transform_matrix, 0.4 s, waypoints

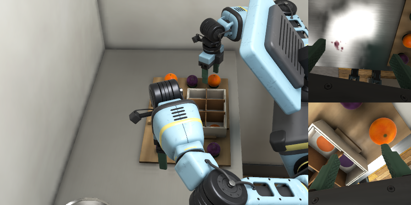R 424 -371 1014, 1 1 -100, -38 -92 -1, 71. L 467 174 1158, 0 0 -100, 0 -100 0, 110. Base. Camera 249 972 2074, 22 -71 -66, -97 -25 -6
right matrix: 0.924 -0.382 0.005 0.424 -0.382 -0.924 0.007 -0.371 0.002 -0.008 -1.000 1.014; gripper: 0.071
left matrix: 1.000 0.000 -0.001 0.467 0.000 -1.000 -0.001 0.174 -0.001 0.001 -1.000 1.158; gripper: 0.110
base: 0.000 0.000 0.000

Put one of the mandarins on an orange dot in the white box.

right matrix: 0.804 -0.595 0.004 0.417 -0.595 -0.804 0.002 -0.420 0.002 -0.004 -1.000 1.011; gripper: 0.074
